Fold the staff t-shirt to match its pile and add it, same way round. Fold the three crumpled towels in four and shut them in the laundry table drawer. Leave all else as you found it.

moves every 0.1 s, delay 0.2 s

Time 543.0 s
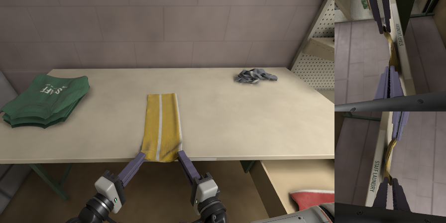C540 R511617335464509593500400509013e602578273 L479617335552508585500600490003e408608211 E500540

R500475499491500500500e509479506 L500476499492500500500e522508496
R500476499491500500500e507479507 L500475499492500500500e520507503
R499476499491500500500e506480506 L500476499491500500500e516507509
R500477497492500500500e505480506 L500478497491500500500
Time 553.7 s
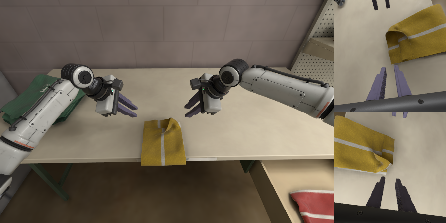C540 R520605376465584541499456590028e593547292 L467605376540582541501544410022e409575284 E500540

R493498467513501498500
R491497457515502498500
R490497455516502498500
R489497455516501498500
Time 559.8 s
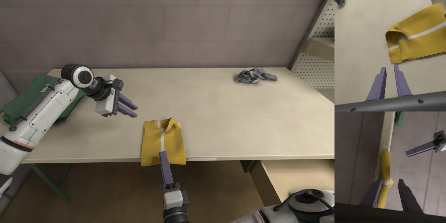C540 R496624335482499598499400499044e575591277 L467605376540582541501544410022e409576284 E500540

R500502500500500500496
R500502500
R500503500499500500496
hold
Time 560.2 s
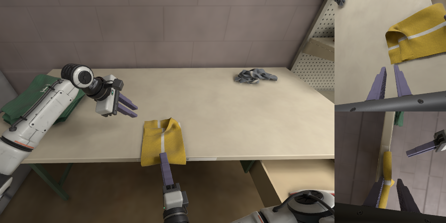C540 R496624335482499598500400499036e575591277 L467605376540582541501544410022e409576284 E500540

R500502501500500500496
R500503501
R499503500499500500496
R499502500
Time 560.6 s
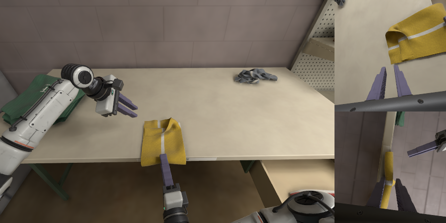C540 R496626335482500598500400499028e574591276 L467605376540582541501544410022e409576284 E500540

R500501500500500500496
R500502501
R500502501500500501496
R500501500
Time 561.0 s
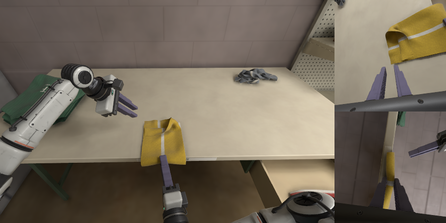C540 R496626335482500598500400500020e574592276 L467605376540582541501544410022e409576284 E500540

R500501500499500500496
hold
R500499500500500500496
hold
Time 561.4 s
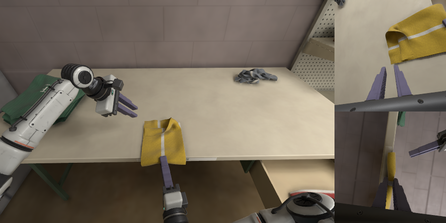C540 R495627335482501598501400501014e574592276 L467605376540582541501544410022e409576284 E500540

R500500500500500500496
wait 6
R500500500500500500490
hold
hold
hold
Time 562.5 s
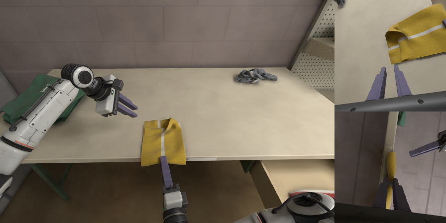C540 R495627335482501598501400501013e574592276 L467605376540582541501544410022e409576284 E500540

R500500500501500500494
R500500500500500500494
R500500500500499500494
hold
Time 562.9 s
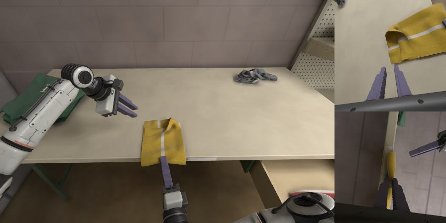C540 R496627335482500598501400500011e574592276 L467605376540582541501544410022e409575284 E500540

R500500500500500500500
hold
hold
hold
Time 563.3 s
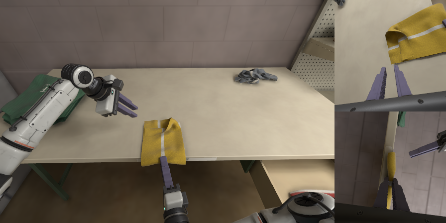C540 R495627335481501598501400501011e574592276 L467605376540582541501544410022e409575284 E500540

R499498501495500500515
R498496501491500499500
R498495502490500499500
R498496502489500499500e505490508
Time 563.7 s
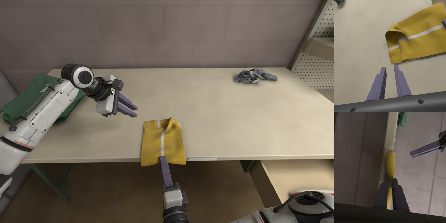C540 R495626336481507598500400508011e576590277 L467605376540582541501544410022e409576284 E500540

R498496502488500500500e505489508
R498498502487500500500e505490507
R498498503486500500500
R498498503486500500500
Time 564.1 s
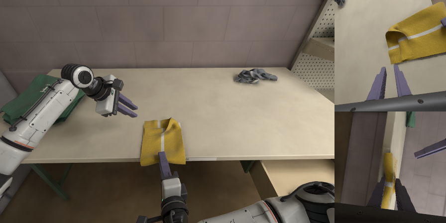C540 R494625337481525595500403526026e578586280 L467605376540582541501544410022e409576284 E500540

R498498503487500500500
R498499502487500499500
R498498502486500499500
R498498501487500500500
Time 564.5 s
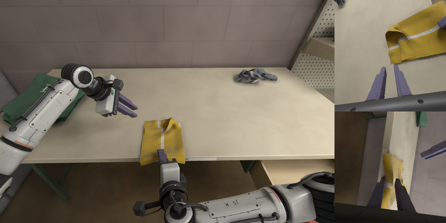C540 R493624338482544588499411545026e580582283 L467605376540582541501544410022e409575284 E500540

R499499501492500500500
hold
R500500500
hold
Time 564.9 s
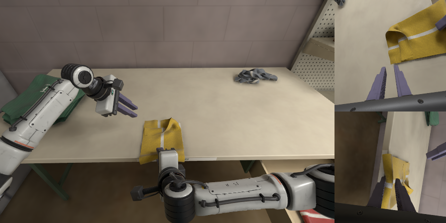C540 R493623338482555581499417556026e580579285 L467605376540582541501544410022e409575284 E500540

R500500500500500500474
R500501499
R500502499
R500503498499501500500
R500503498498501501500
R500503498
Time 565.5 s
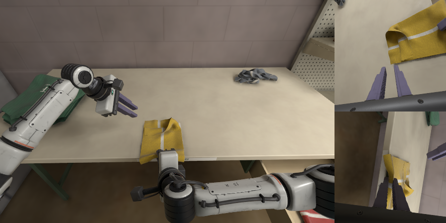C540 R493624338482556581499417556011e580579285 L467605376540582541501544410022e409575285 E500540

R500503498499500500500
hold
hold
hold
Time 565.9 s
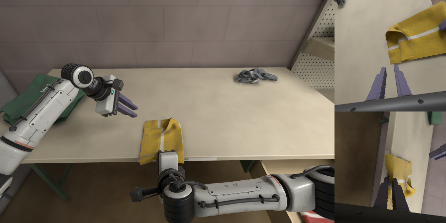C540 R493625337482557580500419558010e580580284 L467605376540582541501544410022e409575284 E500540

hold
R503490502502500500500
R505481505503500500500e506490504
R506477506504500500500e507488505
R506477506504500500500
R506478506504500500500
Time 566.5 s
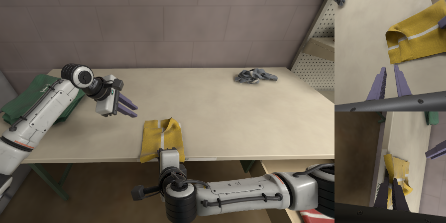C540 R494620338482555582500417556010e582577286 L467605376540582541501544410022e409576284 E500540

R506477507505500500500
R505476508504500500500
R505475511504500500500
R506475513504500500500
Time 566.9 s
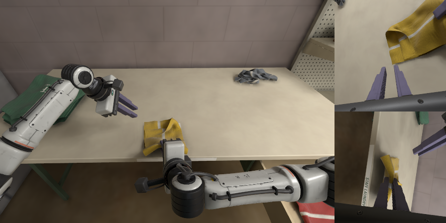C540 R497610341482549585500413550010e584573287 L467605376540582541501544410022e409576284 E500540

R506475513503500500500
R505475513503500500500e506485505
R505475513504500500500e506485505
R505475513504500500500
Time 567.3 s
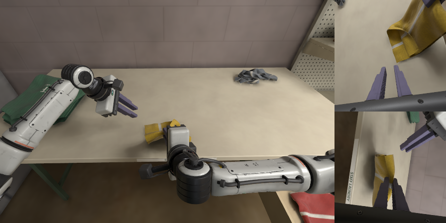C540 R499599346481545587500411546010e587568288 L467605376540582541501544410022e409576284 E500540

R505474513503500500500
R507474512502501500500
R509475511501502500500
R510475512500502500500
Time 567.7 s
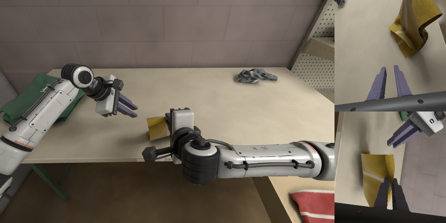C540 R502587352482541590499409541010e589562290 L467605376540582541501544410022e409575284 E500540

R510475512500502500500
R510475512500502500500
R510475511500503500500e503483503
R509474511500503500500
